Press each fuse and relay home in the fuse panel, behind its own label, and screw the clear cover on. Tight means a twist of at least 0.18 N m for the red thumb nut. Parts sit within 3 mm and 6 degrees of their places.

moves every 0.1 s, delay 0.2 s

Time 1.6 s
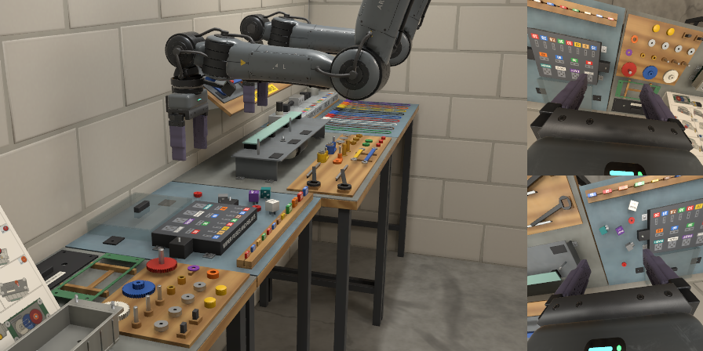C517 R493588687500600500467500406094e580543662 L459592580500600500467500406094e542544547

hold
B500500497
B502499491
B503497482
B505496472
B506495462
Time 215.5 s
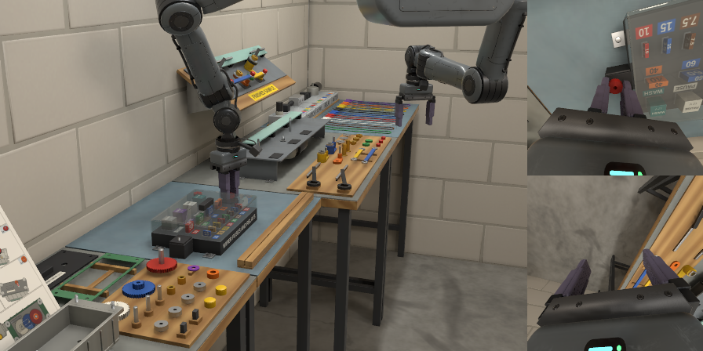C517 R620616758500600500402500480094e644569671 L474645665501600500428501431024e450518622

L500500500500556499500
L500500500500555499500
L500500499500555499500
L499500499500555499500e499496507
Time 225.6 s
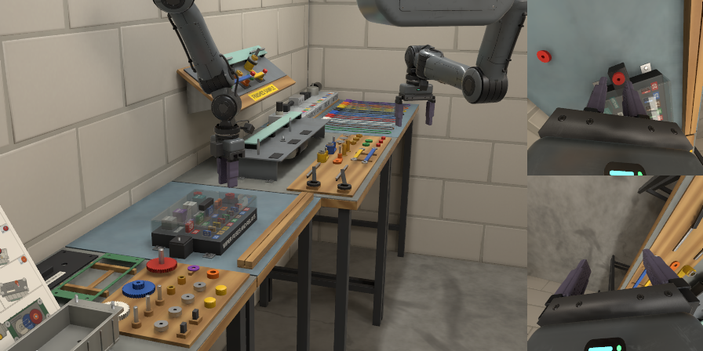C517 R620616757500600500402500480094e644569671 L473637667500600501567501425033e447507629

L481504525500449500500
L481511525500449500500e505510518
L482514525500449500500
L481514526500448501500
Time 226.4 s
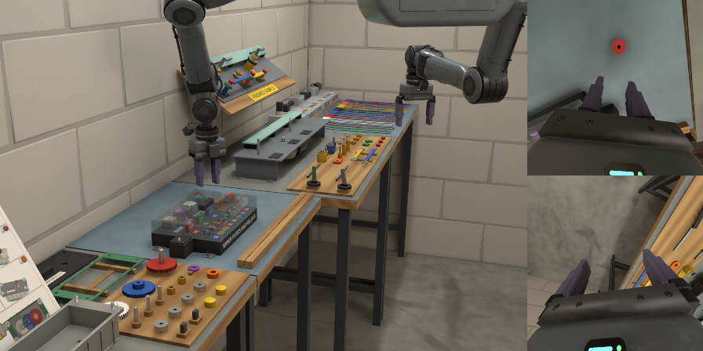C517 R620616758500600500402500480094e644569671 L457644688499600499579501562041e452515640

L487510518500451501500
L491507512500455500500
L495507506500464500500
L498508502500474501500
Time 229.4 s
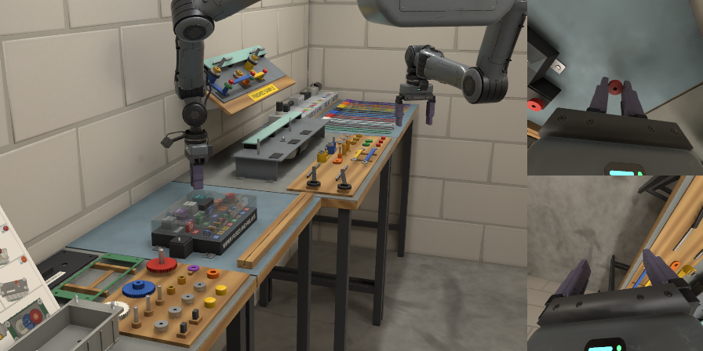C517 R620616758500600500402500480094e644569671 L449646691500600499465501594026e456524642

L501471457500470499500
L500481457500470499500
L500491456500470499500
L501497457500469500500
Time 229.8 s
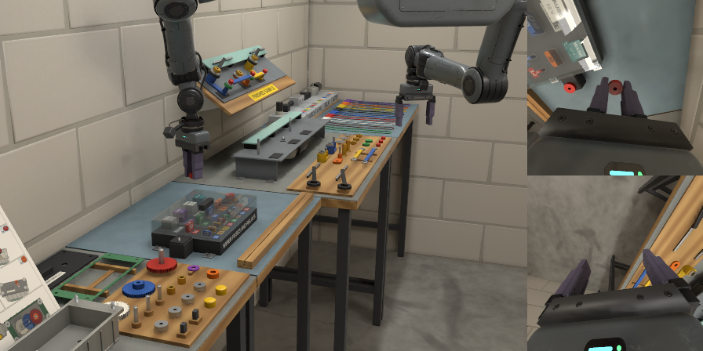C517 R620616758500600500402500480094e644569671 L449633672500600499428501569025e448511623

L500498457499469500500
L500499457500470499500
L500500456500470499500
L500500456500470500500
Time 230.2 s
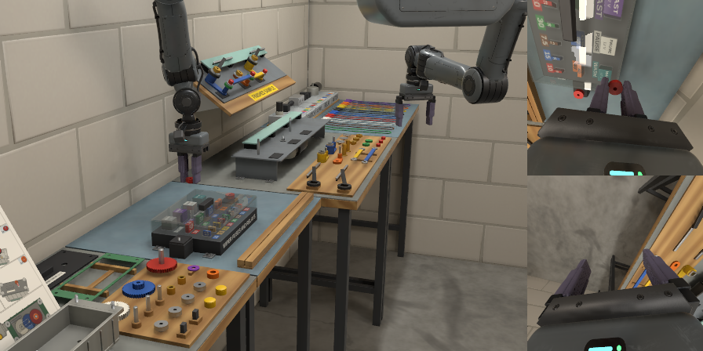C517 R620616758500600500402500480094e644569671 L449631652501600499404501529025e446501612

L500501457500470500500
L500502457500470500500
L500502457500470500500
L500503457500470500500
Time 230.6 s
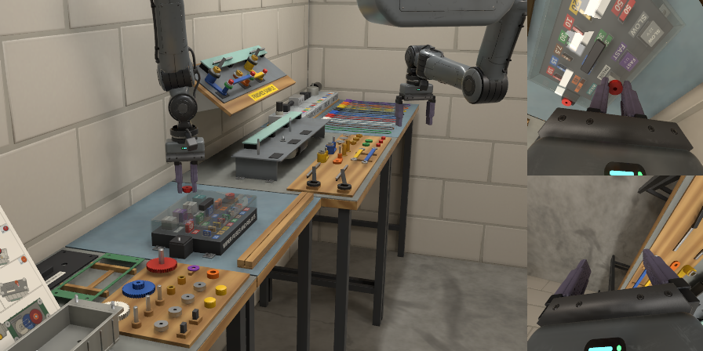C517 R620616758500600500402500480094e644569671 L449631633501600500402501482025e446492605

L500504457500470500500
L499505456500470500500
L499506457500470500500
L500506459500471500500
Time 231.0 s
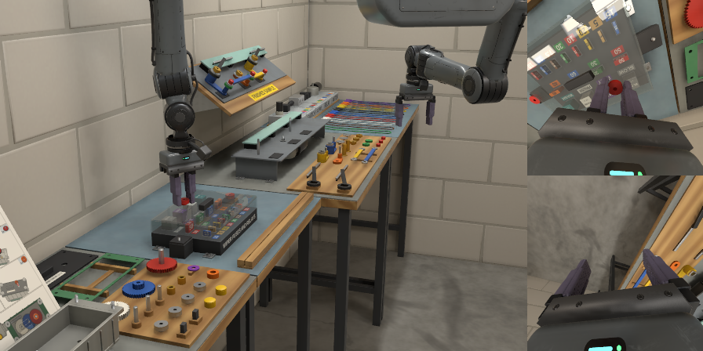C517 R620616758500600500402500480094e644569671 L449633614501600500420501440025e447488602

L500506461500471500500
L500506469500471500500
L500507479500473500500
L500516489500479500500
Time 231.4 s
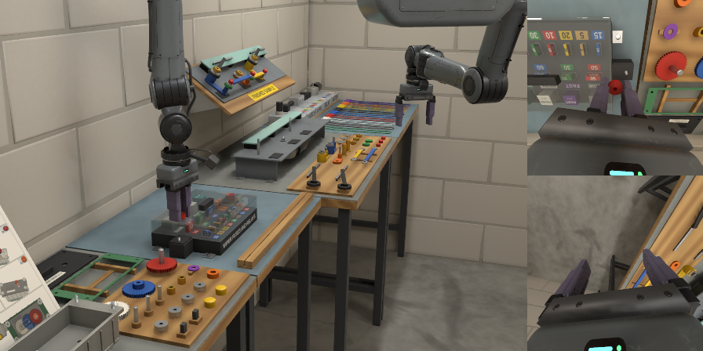C517 R620616758500600500402500480094e644569671 L449636596501600501455501411025e447490602

L500523497500485500500
L501516500500492500500
L500505500
hold
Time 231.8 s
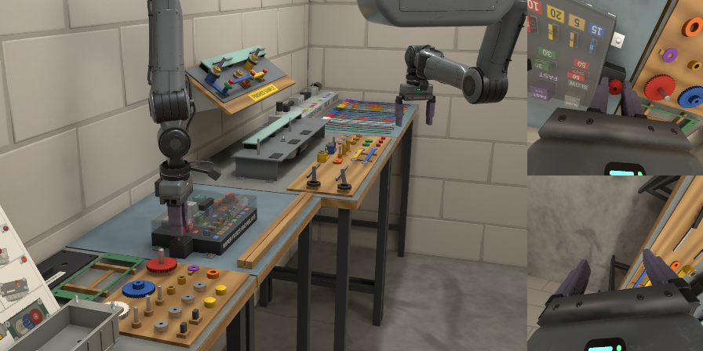C517 R620616758500600500402500480094e644569671 L449643592501600502482502402025e447497602

hold
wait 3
L500500501
hold
hold
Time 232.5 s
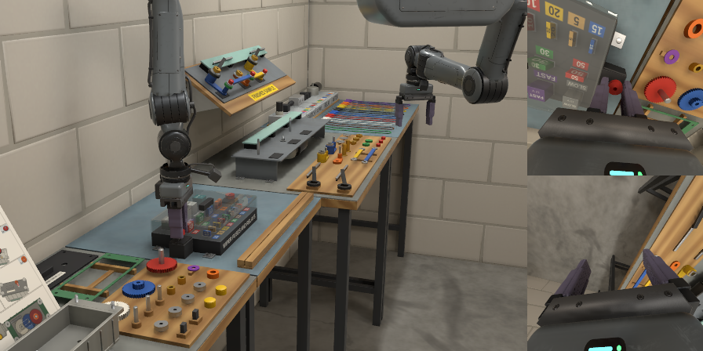C517 R620616758500600500402500480094e644569671 L449643592501600502483502402025e447499602

hold
L500501499
L500502499
L500504500
L500506500
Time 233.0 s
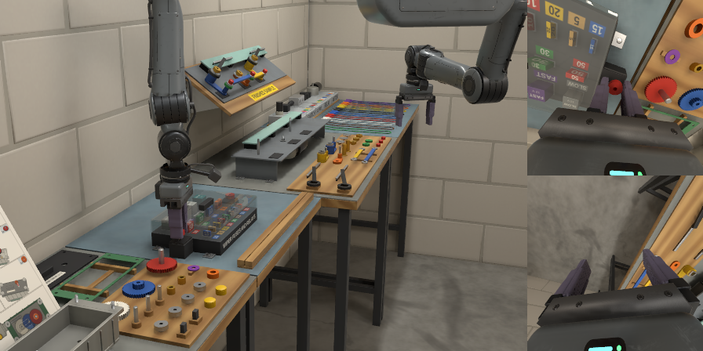C517 R620616758500600500402500480094e644569671 L449644592501600502483502402025e447499602

hold
hold
L500502501500524500500
L500502501500548500500
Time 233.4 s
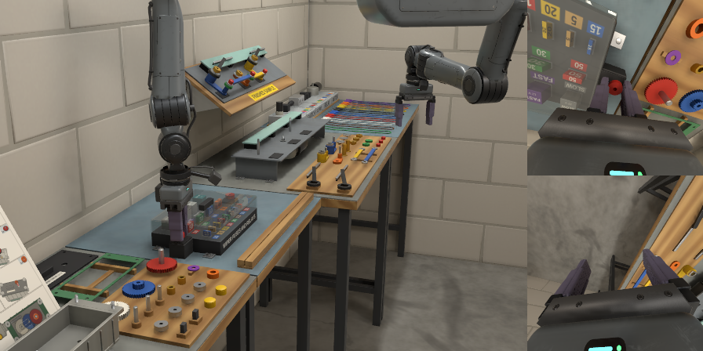C517 R620616758500600500402500480094e644569671 L449645591501600501483502402025e447500603

L500502501500556500500
L500502501500557500500
L500502501500558500500
L500502501500558500500
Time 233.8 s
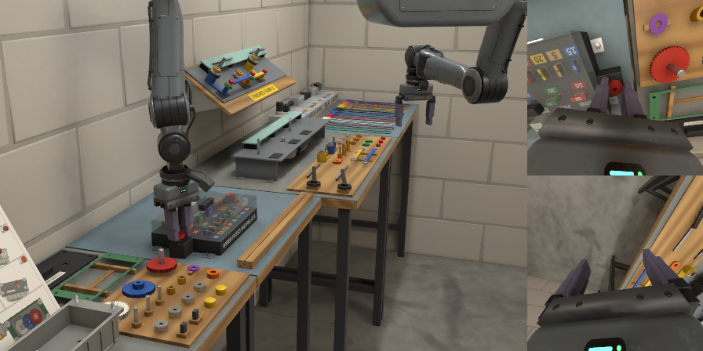C517 R620616758500600500402500480094e644569671 L449645591501600501425501434025e447500603

L500502501500558500500
L500501501501557500500
L499501501501558500500
L499501501500558500500
